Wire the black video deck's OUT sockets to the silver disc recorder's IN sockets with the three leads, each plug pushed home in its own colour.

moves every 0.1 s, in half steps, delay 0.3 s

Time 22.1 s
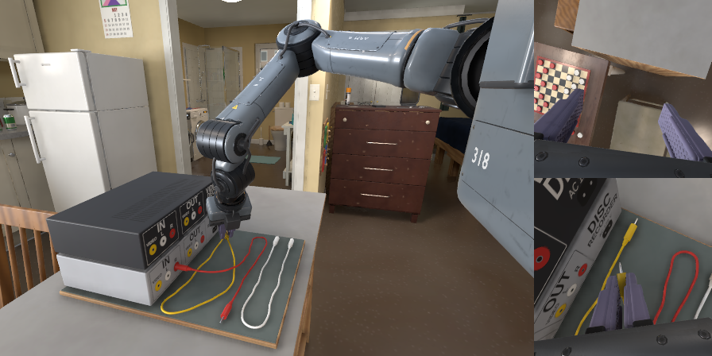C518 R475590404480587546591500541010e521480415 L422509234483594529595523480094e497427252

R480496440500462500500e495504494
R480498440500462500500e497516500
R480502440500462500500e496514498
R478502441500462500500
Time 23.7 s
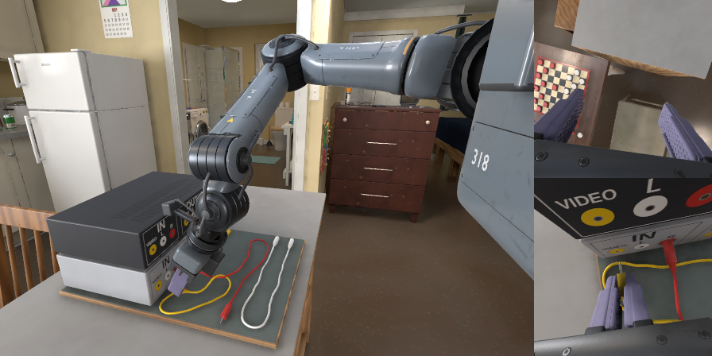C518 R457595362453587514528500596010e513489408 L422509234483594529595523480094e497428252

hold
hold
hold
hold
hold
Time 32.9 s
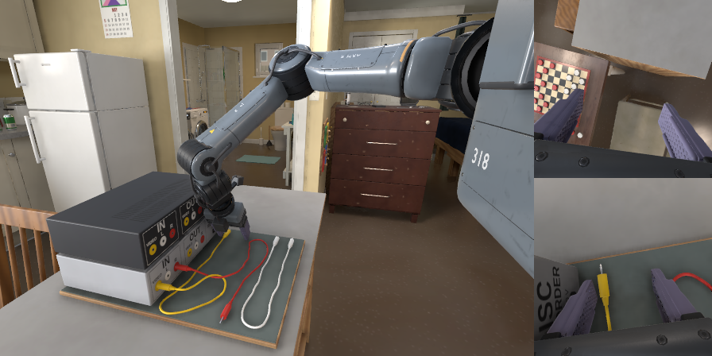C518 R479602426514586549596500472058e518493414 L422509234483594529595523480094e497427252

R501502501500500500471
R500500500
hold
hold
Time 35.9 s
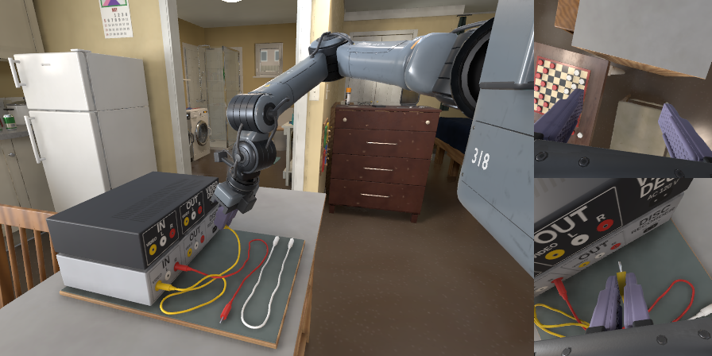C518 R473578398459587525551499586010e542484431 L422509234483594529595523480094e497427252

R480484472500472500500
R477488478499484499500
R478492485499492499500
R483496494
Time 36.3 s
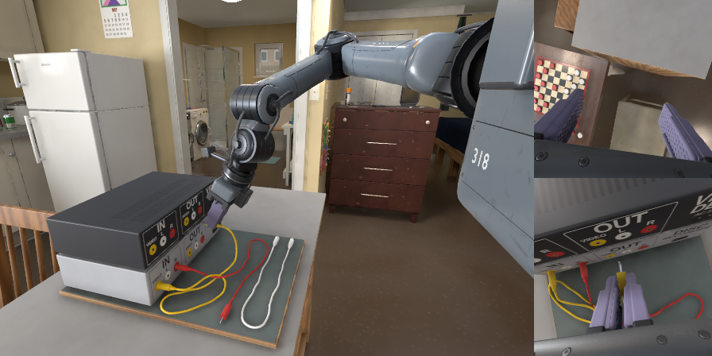C518 R469575392454588516531499595010e545483433 L422509234483594529595523480094e497427252

R490500501
R494500503
R496500501
hold
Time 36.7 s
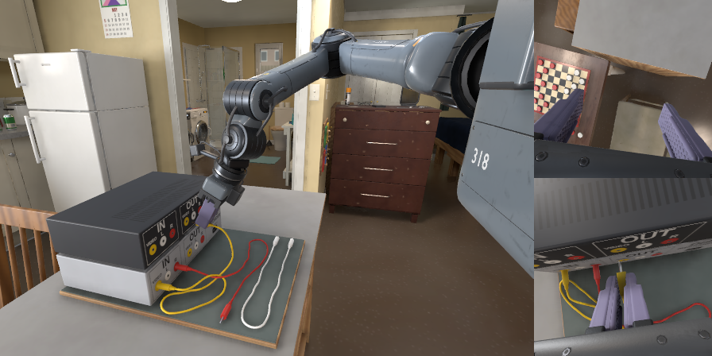C518 R466574390455588513528500596010e543482431 L422509234483594529595523480094e497427252

hold
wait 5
R496500504500500503500
R491500505
R490500504
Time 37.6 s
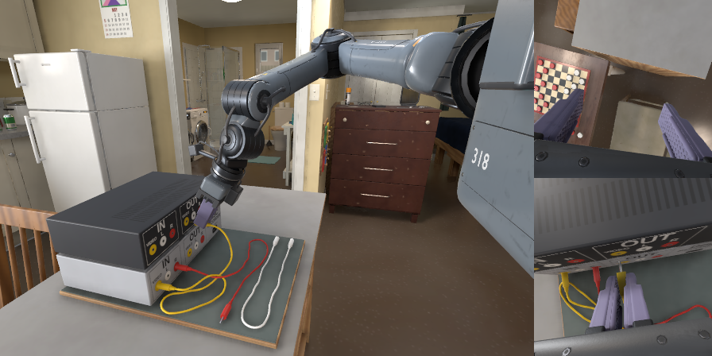C518 R465574391454588514528500596010e543482431 L422509234483594529595523480094e497427252

R491500502
R493500501
R493500501
R491498502
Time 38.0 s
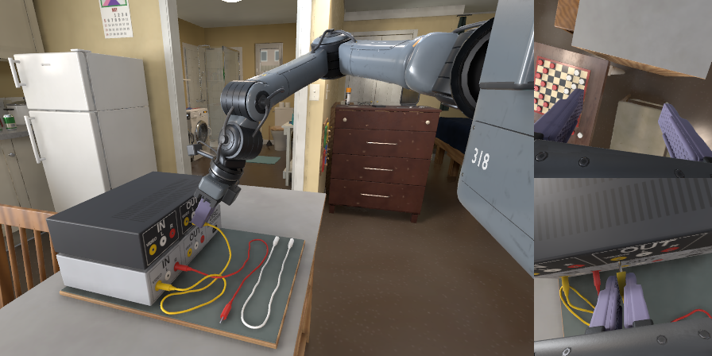C518 R463574392453587513528500596010e542483431 L422509234483594529595523480094e497427252

R491498502e497490497
Re497492497
R494498503
hold
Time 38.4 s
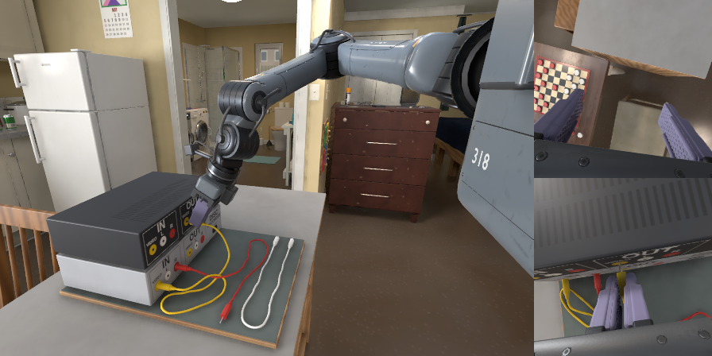C518 R462574392454588513527500596010e542482431 L422509234483594529595523480094e497427252

hold
R488498505
R481496506501500504500
R481496506
R481494506501502504500
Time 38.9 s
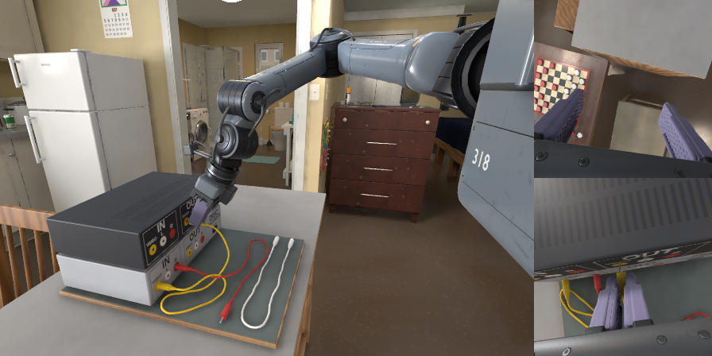C518 R461574392454588513527500596010e541482430 L422509234483594529595523480094e497428252

R477492508501502507500
R477492508
R480492508
hold
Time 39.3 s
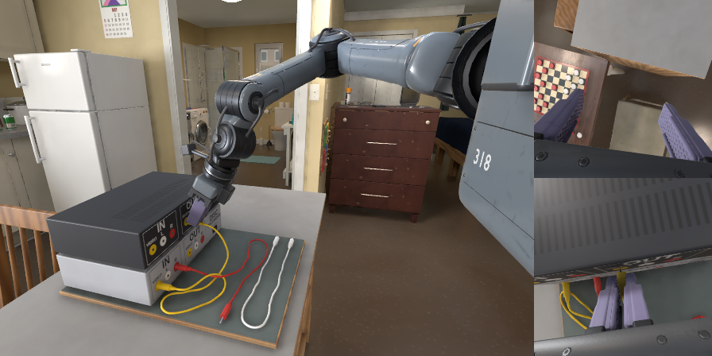C518 R460574392454588513527500596010e541482430 L422509234483594529595523480094e497428252

R487496504501500504500
R493498504501500501500
R499500501500502500500
R504502499499502499500
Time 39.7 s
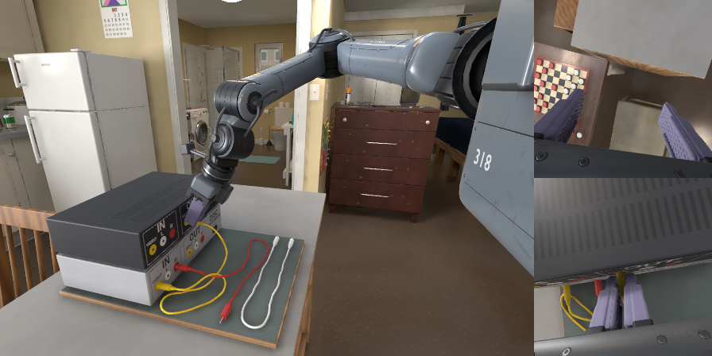C518 R459574392453587513527500596010e541482430 L423509234483594529595523480094e497428252

hold
R504502499
hold
hold
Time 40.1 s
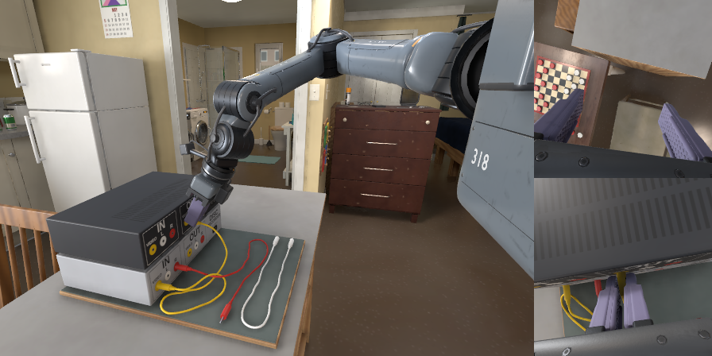C518 R459574392453587513528500596010e541482430 L422509234483594529595524480094e497428252

hold
R506502500501500499513
hold
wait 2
R503500500499500499500
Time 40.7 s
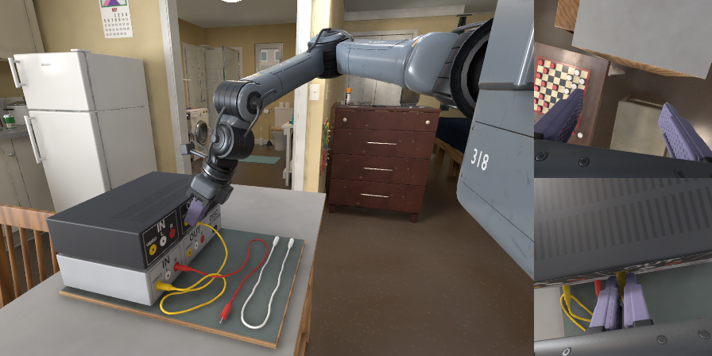C518 R459574392453587514528500596010e540482430 L422509234483594529595524480094e497428252

hold
R504492496500498500500
R514478492500496500500
R522474488500486500500
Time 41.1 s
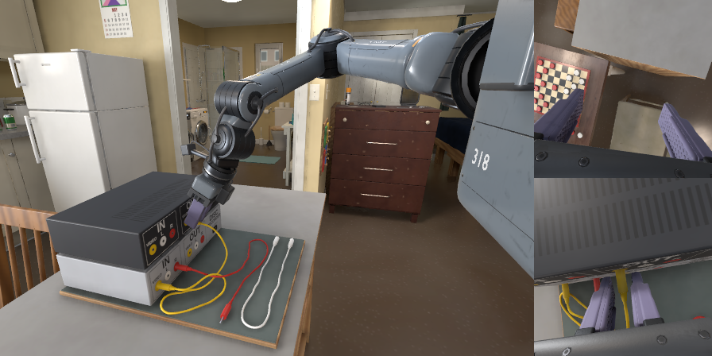C518 R460574392454588513528500596023e541482430 L422509234483594529595523480094e497428252

R525480483500474500500
R528490477500466500500
R528498474500462500500
R526504476500462500500e535504514
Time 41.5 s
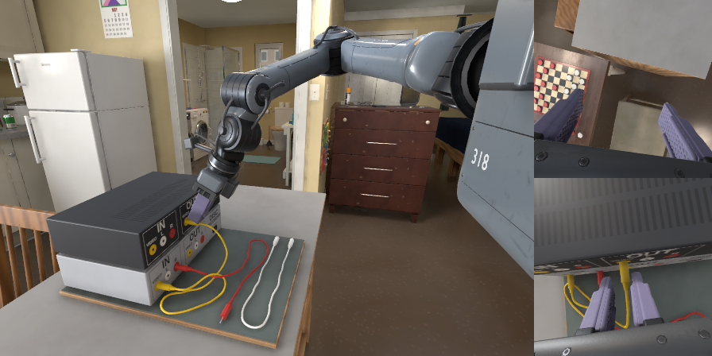C518 R464570390453588508517500598023e546481433 L422509234483594529595523480094e497428252

R527508473500462500500
R525510471500460500500
R527516470499460499500
R527518470500462500503
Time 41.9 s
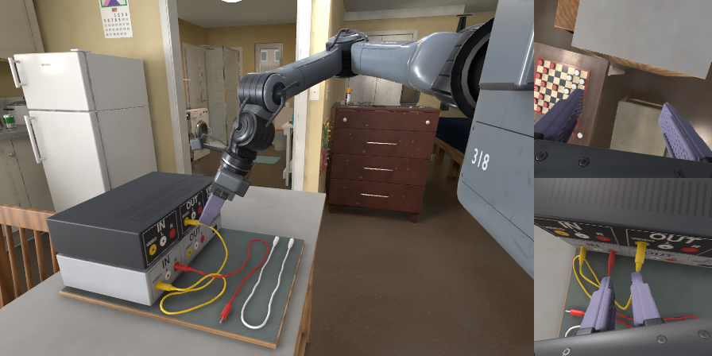C518 R470570384452588495489499599023e554482436 L422509234483594529595524480094e497428252

R525520468500462500500
R524522467499462499500
R523524468500462500500
R521524470500462500500
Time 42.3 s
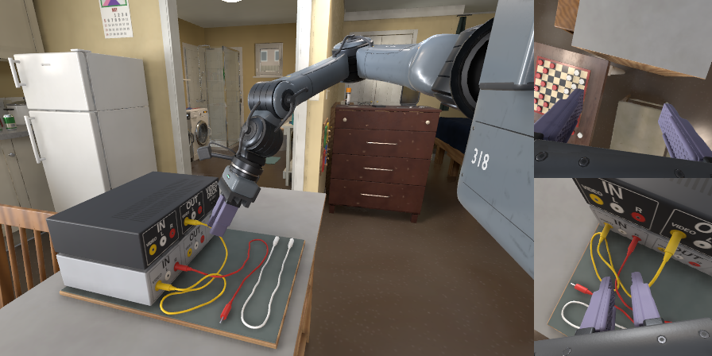C518 R476574376457588480456499590023e558486438 L422509234483594529595523480094e497428252

R521526470499462499500e496520501
R518526470499462501500
R518528470499462501500
R517528471500462500500
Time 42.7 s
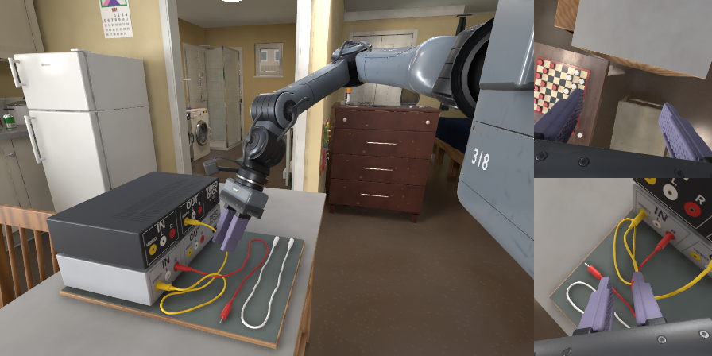C518 R481580369465588468432500574026e557489438 L422508234483594529595523480094e497427252

R512526472500462500500
R508526473500462500500
R508528473500462500500
R504530475500466500500
